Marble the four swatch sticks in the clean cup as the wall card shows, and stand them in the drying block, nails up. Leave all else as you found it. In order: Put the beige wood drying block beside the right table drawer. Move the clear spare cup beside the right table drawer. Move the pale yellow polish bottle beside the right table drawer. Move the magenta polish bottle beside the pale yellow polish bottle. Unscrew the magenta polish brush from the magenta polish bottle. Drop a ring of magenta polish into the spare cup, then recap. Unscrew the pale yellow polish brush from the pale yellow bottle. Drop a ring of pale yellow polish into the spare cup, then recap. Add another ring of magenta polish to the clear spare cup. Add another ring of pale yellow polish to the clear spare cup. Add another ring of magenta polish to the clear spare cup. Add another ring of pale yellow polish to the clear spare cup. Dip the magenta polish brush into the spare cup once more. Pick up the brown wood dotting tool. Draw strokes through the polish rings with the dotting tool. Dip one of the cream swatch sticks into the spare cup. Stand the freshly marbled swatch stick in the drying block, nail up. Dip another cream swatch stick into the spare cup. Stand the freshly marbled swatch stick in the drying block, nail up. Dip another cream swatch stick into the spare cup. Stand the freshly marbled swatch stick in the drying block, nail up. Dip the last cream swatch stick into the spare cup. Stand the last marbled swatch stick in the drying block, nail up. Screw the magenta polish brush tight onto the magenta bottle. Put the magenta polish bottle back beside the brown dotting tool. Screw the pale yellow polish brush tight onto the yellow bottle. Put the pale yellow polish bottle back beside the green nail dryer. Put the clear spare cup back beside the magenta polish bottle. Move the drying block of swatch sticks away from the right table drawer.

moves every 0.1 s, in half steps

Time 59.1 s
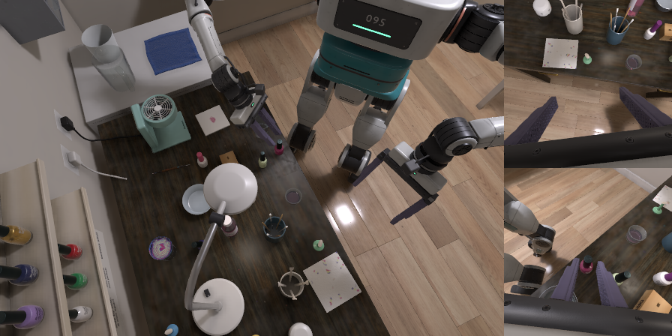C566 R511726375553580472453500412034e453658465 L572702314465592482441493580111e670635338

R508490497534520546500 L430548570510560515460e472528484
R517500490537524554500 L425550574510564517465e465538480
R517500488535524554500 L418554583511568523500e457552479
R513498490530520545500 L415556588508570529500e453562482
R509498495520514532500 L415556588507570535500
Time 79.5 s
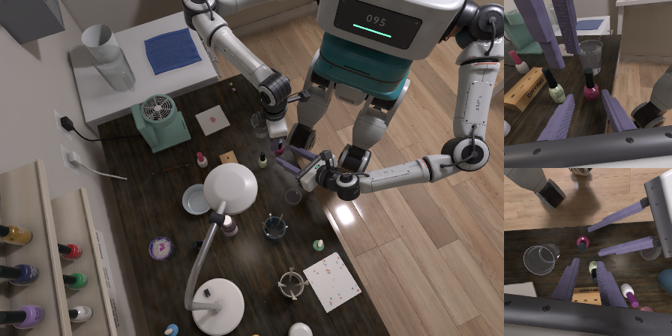C566 R508720368500600500511500401034e461643425 L518737365440550563572500569054e630684339

R487502490500592500500 L468482438
R487502490498592500500 L450490442
R489502489498592500500e500496500 L447500463
R486500488500592500500e500494500 L456508484
R486500488500592500500e500496500 L470512500
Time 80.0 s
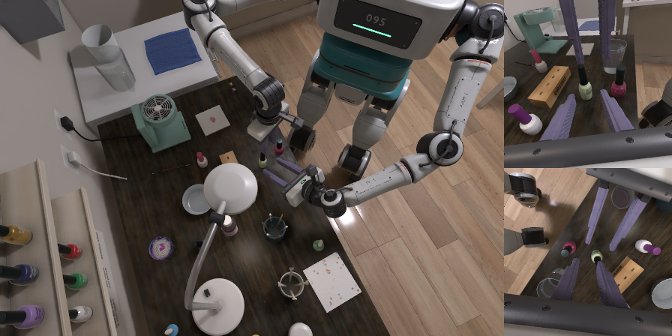C566 R504720365500600500431500428034e461643425 L507736355441550563573500568049e614682342

R488502487500592500500 L483512506
R488502487500592500500 L493508507
R489502489500590500500
R489500491498580500500
R491500491498568500500 L500500500
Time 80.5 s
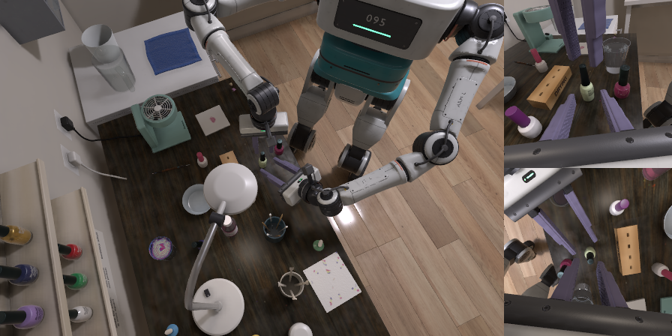C566 R501721362500600500400500500034e461643425 L505737356441550563573500569049e611683343

R493500493500550500500
R496502497500530500500
R498502498500514500500
R500500500
hold
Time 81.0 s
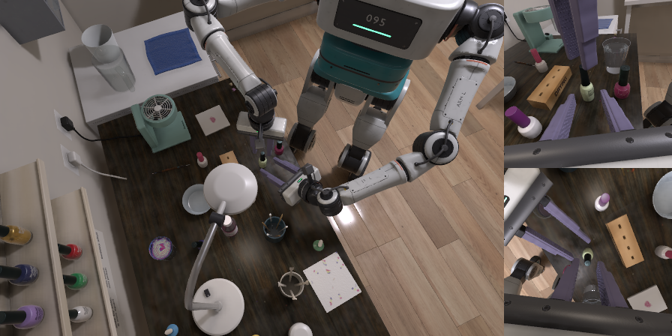C566 R500721361500600500402500520034e461643424 L505737356441550563573500569049e611683343

hold
R500512500 L491508509
R502524498e505502491 L482514518
R502534498 L473522528
R500536500 L472524530
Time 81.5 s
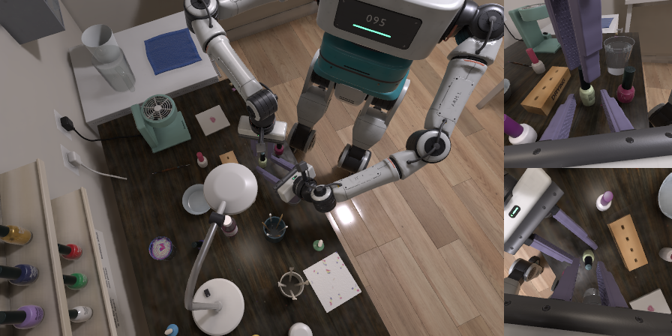C566 R501726361500600500402500520034e462644423 L501741360441550563573500569049e608684345

R498534500 L477520525
R498524500 L484512516
L491506509
hold
R500500500
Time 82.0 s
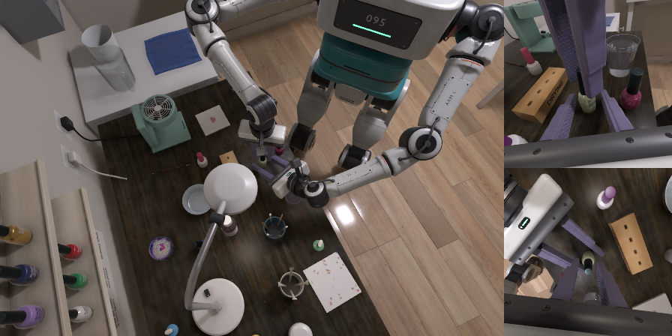C566 R501730361500600500402500520034e462647423 L498743364441550563573500569049e604686348

R500500500500500500475 L500500500500500500471
hold
hold
hold
hold
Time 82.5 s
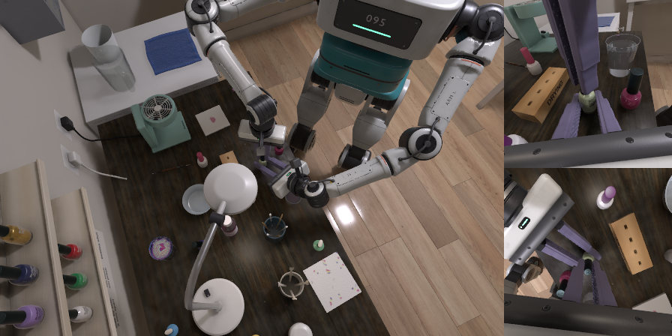C566 R501731361500600500402500520015e462647423 L498743363441550563573500569028e604686348

hold
R500500500500494500500
R500500500500456500494
R500500500500414500500 L500500500500502500490
R502500500500394500500
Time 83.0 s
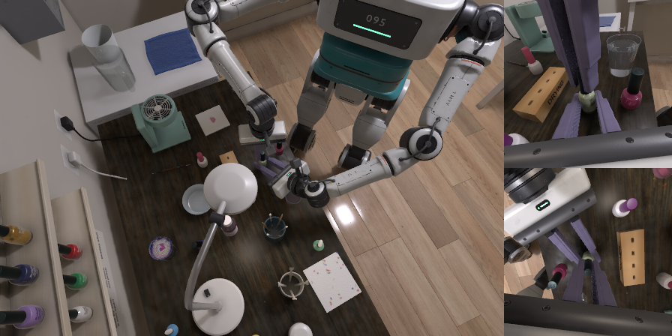C566 R500731361500600500401500489014e462647423 L498743363440550562572500569027e605686348

R502500500500390500500
R502500500500390500500
R502500500500392500500e500496500
R502500500500394500500 L500500500
R502500500500394498500
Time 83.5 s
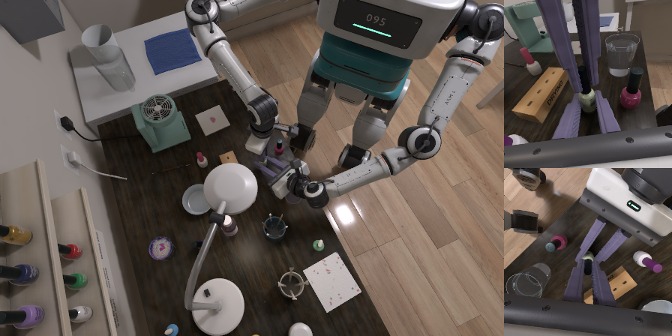C566 R501730361499600500466500406014e462647423 L498743363441550563573500568027e603685348

R500500500500392498500
R500500500500392500500e500496502
R500500500500394500500
R502500500500394500500
R500500500502392500500
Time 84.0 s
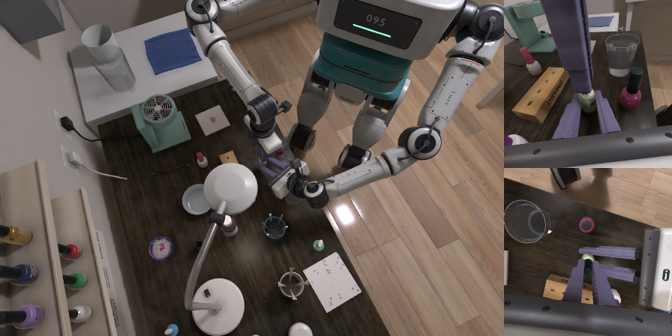C566 R501730361499600500552500415014e462647423 L498743363441550563573500568027e604686348

R500500500502392498500
R500500500500394498500e502494498
R500500500500394500500
R502500500500392500500
R502500500500400500510
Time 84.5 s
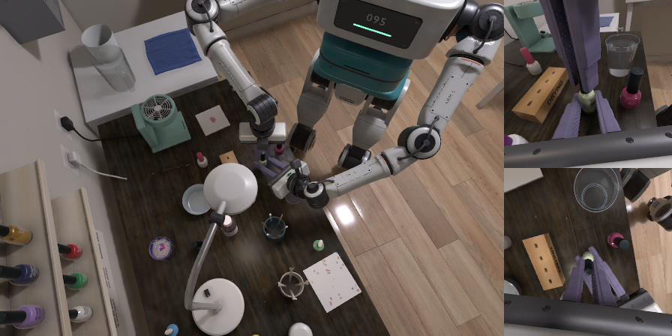C566 R501730361500600500600500508014e462646423 L498743363441550563573500568027e603685348

R500500500500438500500
R500500500500478500500
hold
hold
hold
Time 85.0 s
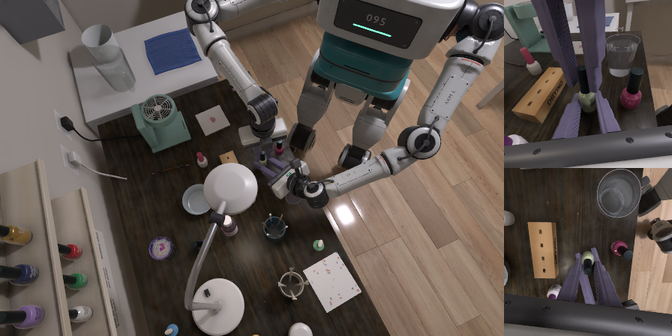C566 R501730361500600500596501526024e462646423 L498743363441550563573500568027e603685348

R500500500502506500500
R500500500500542500500
R500500500500582500500
R500500500500602500500
R500500500500604500500e500496502
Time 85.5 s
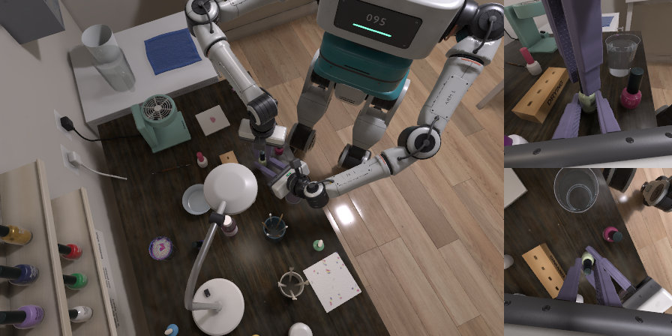C566 R501730361500600500594500467024e462647423 L498743363441550563573500568027e603685348

R500500500500604500500
R500498500500604500500
R500500500500604500500
R500500500498604500500
R500500500498604500500e498498502
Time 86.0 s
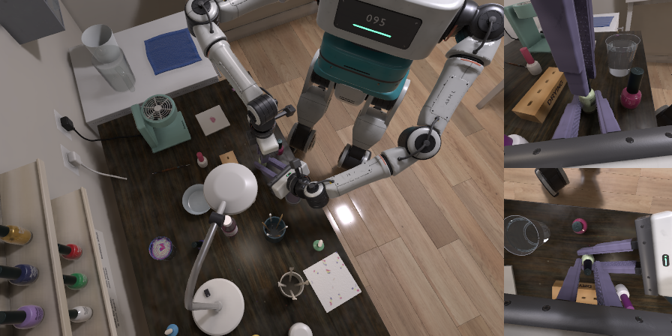C566 R501730361500600500525500403024e462647423 L498743363441550563573500568027e603686348

R500500500500604500500
R500500500500604500500
R500500500500604500500e500496502
R500500500500604500500
R500500500498604500500
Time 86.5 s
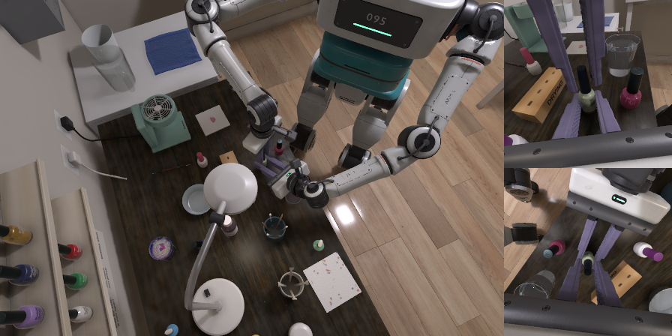C566 R501730361500600500434500425024e462646423 L498743363441550563573500568027e603685349

R500500500498604500500
R500500500500604500500
R500500500500604500500e500498498
R500500500500604500500
R500500500500604500500
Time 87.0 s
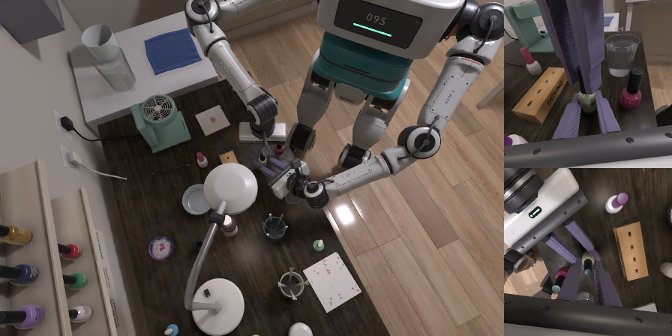C566 R501730361500600500401500513024e462647423 L498743363441550563573500568027e603685349

R500500500500604500500 L500500500
R500500500498604500500e498498500
R500500500498604500500
R500500500500602500500
R500500500500604500500
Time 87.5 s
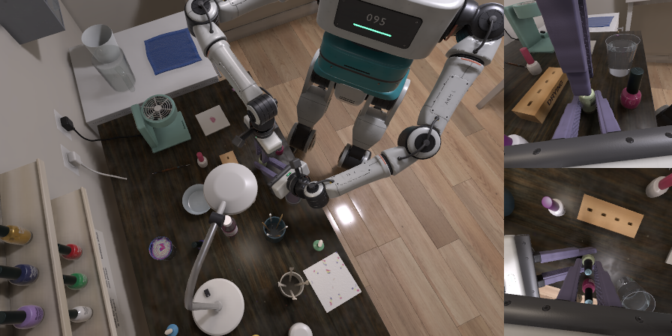C566 R501730361500600500446500584024e462647423 L498743363441550563573500568027e603685348

R500500500500604500500e500498498
R500500502500604500500
R500500500500604500500
R500500500500596500500
R500500500500560500500
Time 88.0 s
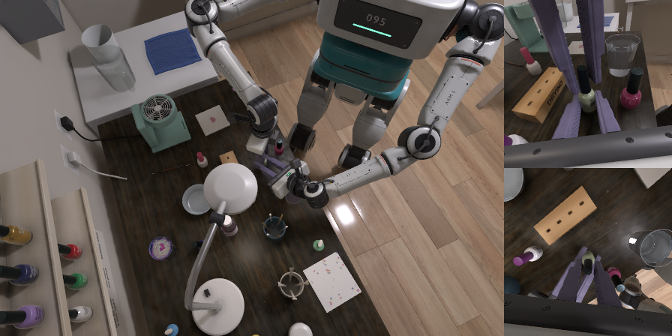C566 R501730361500600500543500590024e462648423 L498743363441550563573500568027e603685348

R500500500500522500500
hold
hold
R500500500500500500485
hold
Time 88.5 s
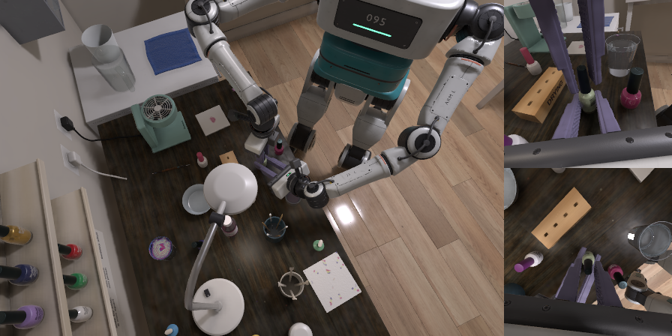C566 R501730361500600500547500588024e462648423 L498743363441550563573500568027e603685348

hold
hold
hold
hold
R500500500500492500494
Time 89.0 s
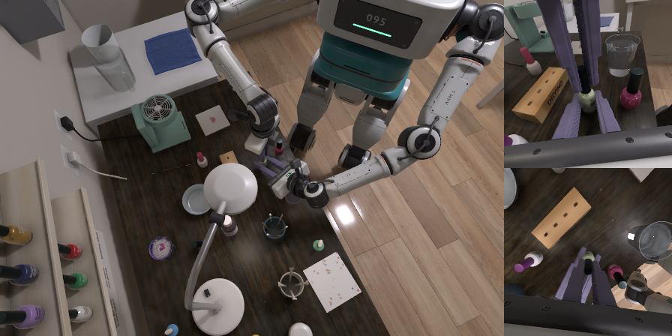C566 R501730361500600500546500589015e462648423 L498743363441550563573500568027e603685348

R500500500500456500500e500494498
R500500500500416500500
R500500500500398500500
R500500500500394500500
R500500500500394500500
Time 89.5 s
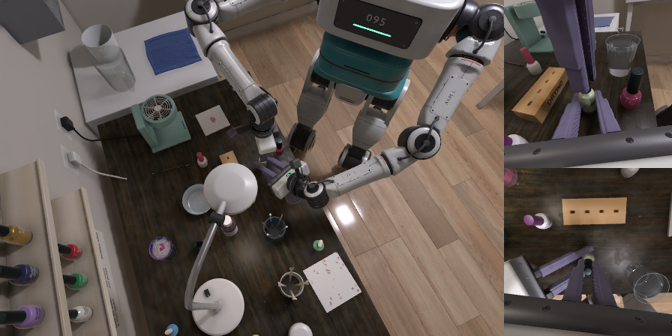C566 R501730361500600500477500597014e462647423 L498743363441550563573500568027e603685348

R500500500500394500500e500496498
R500500500500394500500
R500500500500394500500
R500500500500394500500
R500500498500394500500
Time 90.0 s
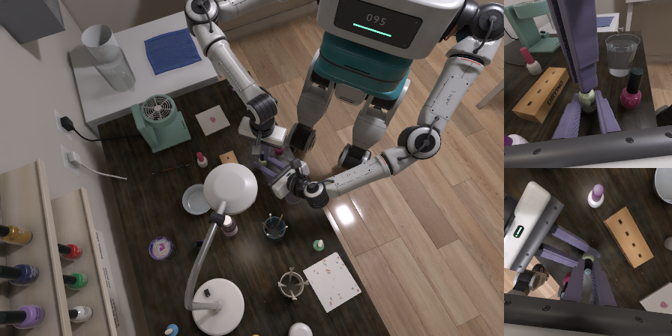C566 R501730361500600500403500524014e462647423 L498743363441550563573500568027e603685348

R500500498500394500500e500496498
R500500498500394500500
R500500500500392500500
R500500500500392500500
R502500500500394500500
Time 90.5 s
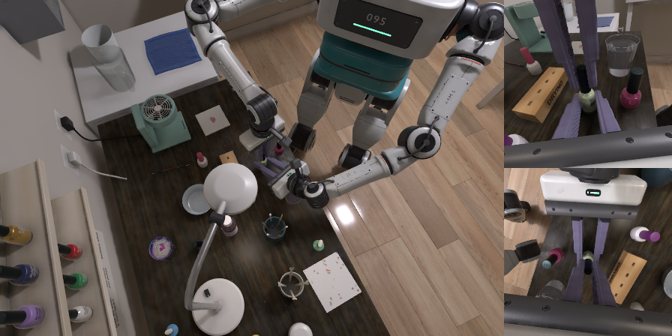C566 R500730361500600500427500431014e462647423 L498743363441550563573500568027e603685348

R502500500500394500500
R502500500500394500500e502494498 Le500500498
R502500500500394500500
R502500500500394500500
R500500500500394500500
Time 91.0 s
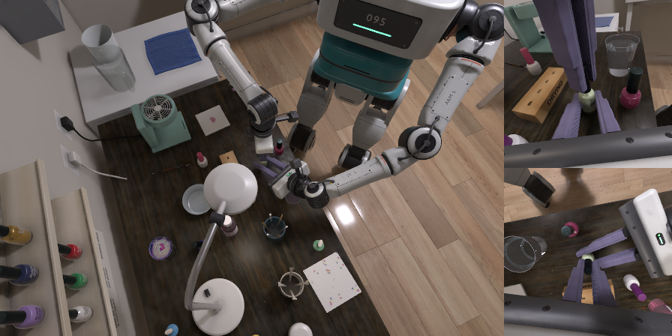C566 R501730361499600500518500402014e462646423 L498743363441550563573500568027e604685348

R500500500500394498500
R500500500502400500500
R502494500500438500500
R502488500500478500500
R502488500
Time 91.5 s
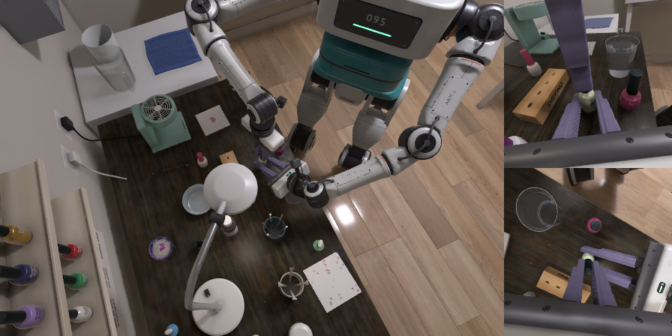C566 R500729361499600500569501427014e462647423 L498743364441550564573500568027e604685348

hold
hold
R502500500
R502506500500494498500
R502506500500462498500e502496498
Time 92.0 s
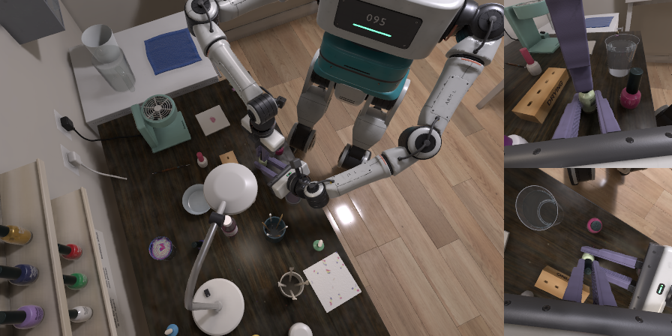C566 R501730361500600500573500431014e462647423 L498743363441550563573500568027e604685348

R500502500500428500500
R500500500500410500500
R500500500500406500500
R500500500500406500500
R500500500500414500510
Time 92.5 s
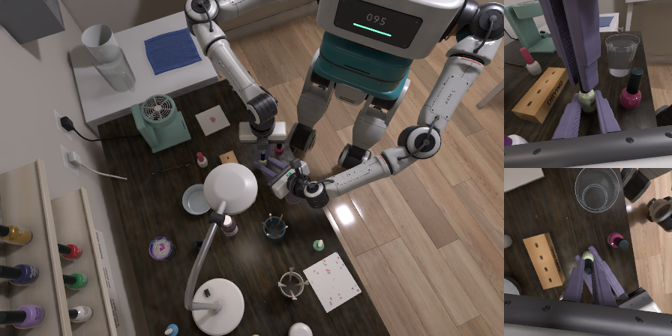C566 R501730361500600500600500508014e462646423 L498743363441550563573500568027e603685348

R500500500500446500500
R500500500500480500500
hold
R500500500500506500500
R500500500500534500500
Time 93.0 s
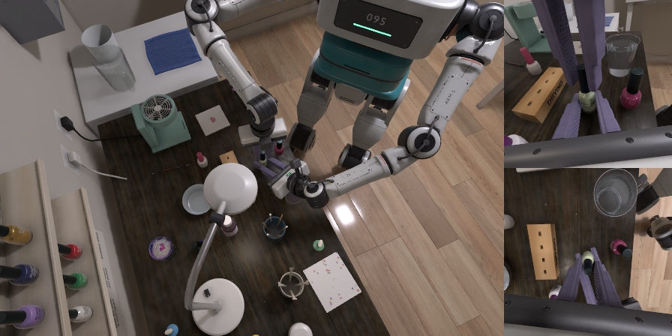C566 R501730361500600500598500520024e462647423 L498743363441550563573500568027e603685348

R500500500500564500500
R500500500500578500500e502494498 Le500500498
R500500500500580500500
R500500500500580500500
R500500500500574500500
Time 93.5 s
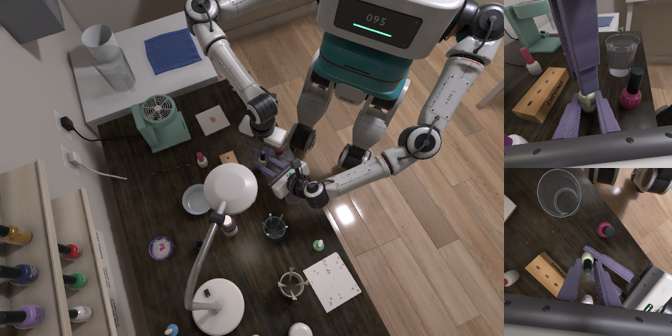C566 R501730361500600500587500450024e462646423 L498743363441550563573500568027e603685348

R500500500500546500500
hold
R500500500
hold
R500500500500500500485
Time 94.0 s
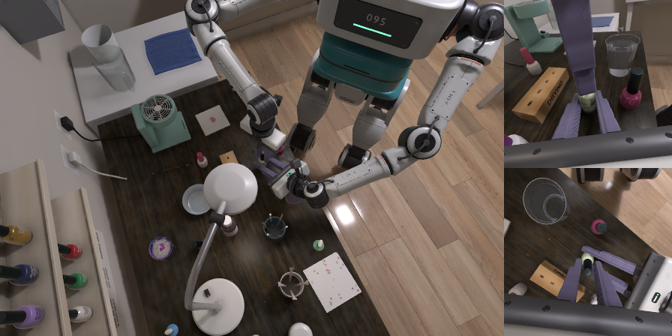C566 R501730361500600500579500439024e462646423 L498743363441550563573500568027e603685348

hold
hold
hold
R500500500
R500500500500500500494
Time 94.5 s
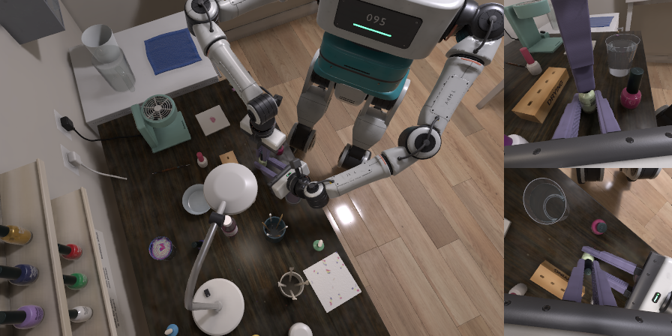C566 R501730361500600500579500439015e462646423 L498743363441550563573500568027e603685348

R500500500500484500500
R500500500500454500500
R500500500500434500500
R500500500500428500500
R500496500500444500500
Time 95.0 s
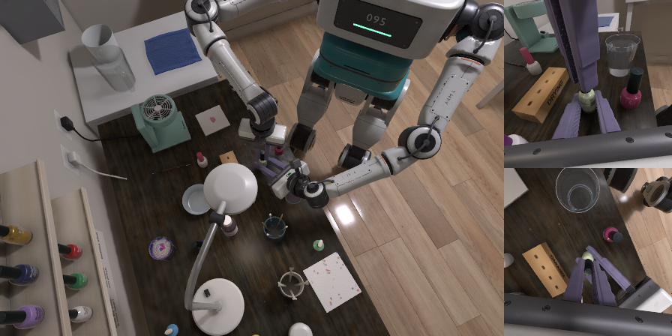C566 R501730361500600500598500483014e462647423 L498743363441550563573500568027e603685348

R500490500500472500500
R500488500
hold
R500498500
hold
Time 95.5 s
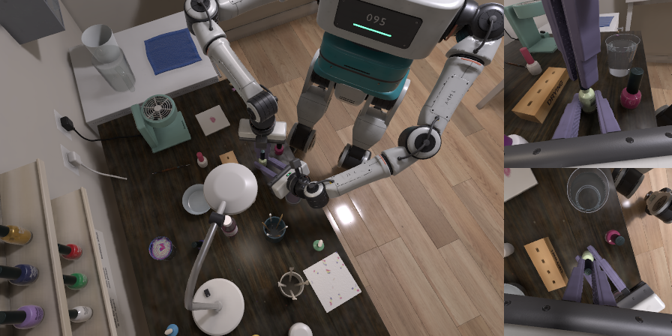C566 R501728361500600500599500490014e462646423 L498743363441550563573500568027e603685348

hold
hold
R500484500
R500466500e499478504
R500442500e499466506
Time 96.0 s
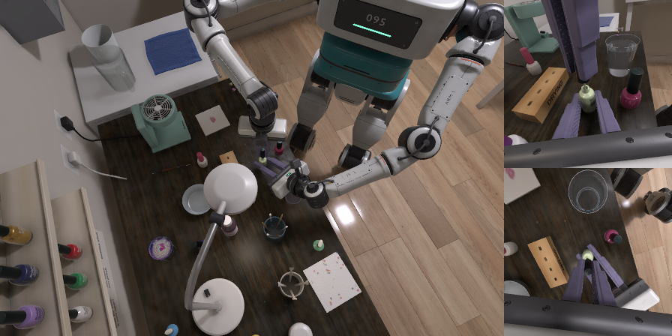C566 R501723361500600499599500489014e462644424 L498743363441550563573500568027e603685348

R499428508
R499434540502500500500
R498452575
R495466601
R495476614
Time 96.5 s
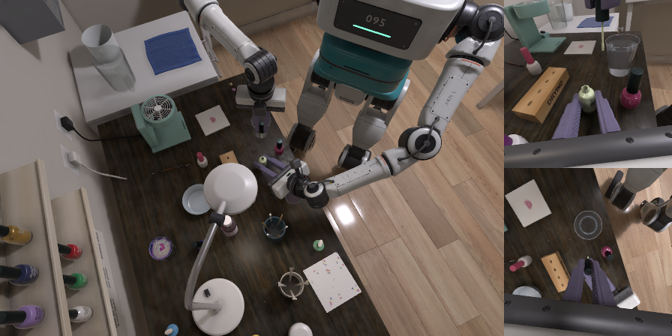C566 R500709375500600499599500489014e457637436 L498743363441550563573500568027e604685348

R498488605
R499500585
R498524551e491506541
R499542520
R501540504
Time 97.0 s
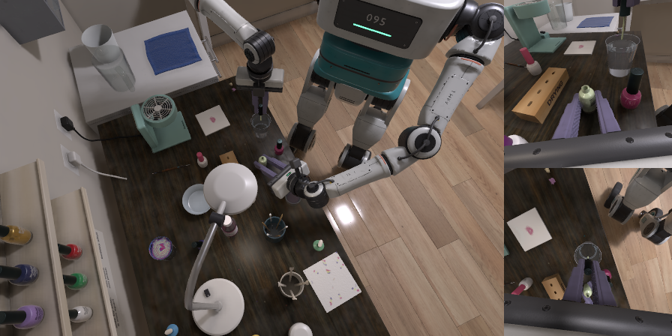C566 R499712393500600500599500489014e453639452 L498743363441550563573500568027e603685348

R500528500
R500514500
hold
hold
R500484498
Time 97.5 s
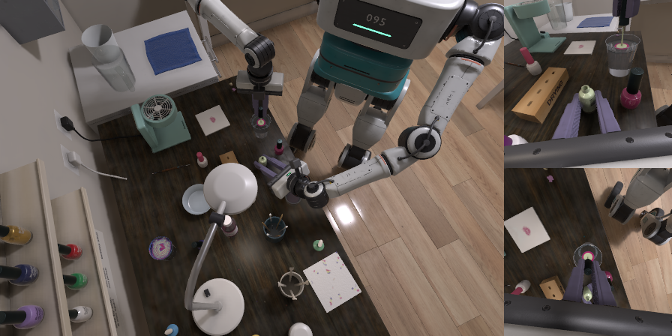C566 R499716393500600500599500489014e453641451 L498743363441550563573500568027e603685348

R499468496
R500456482
R503458459
R504480425
R503508397e525492410
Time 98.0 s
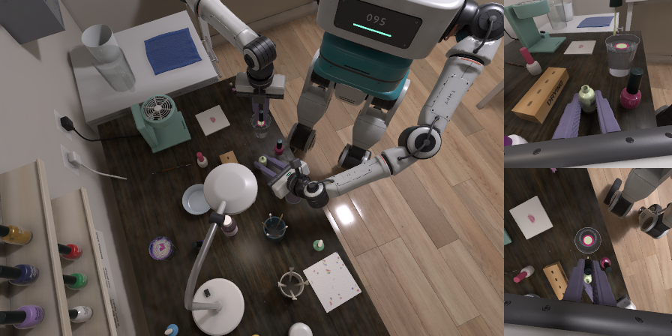C566 R500707381500600501599500489014e455637444 L498743363441550563573500568027e603685348

R504520391
R503522401
R503528427
R502534453
R501534476
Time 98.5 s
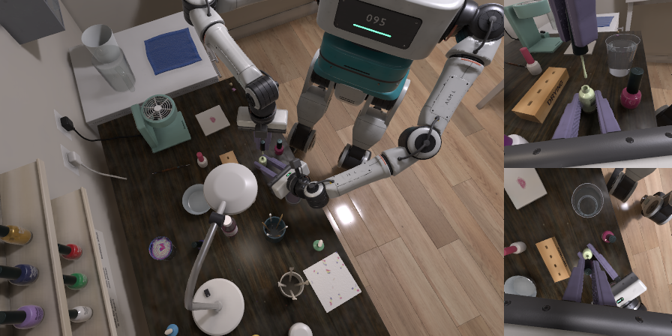C566 R501715361500600501599500489014e462639425 L498743363441550563573500568027e603685348

R499526492
R498516500
hold
hold
hold
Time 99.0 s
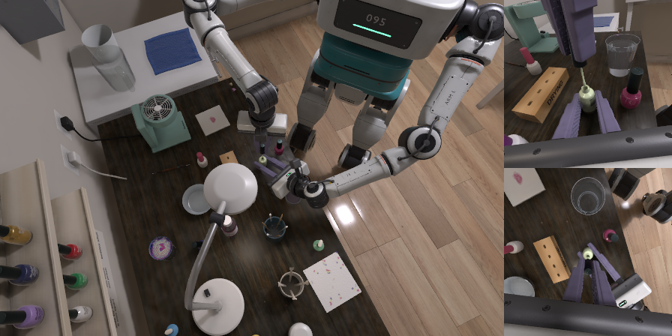C566 R501718361500600500599500489014e462641424 L498743363441550563573500568027e603685348

R502502500
R502506500
R500510500
R500512500
R500510500
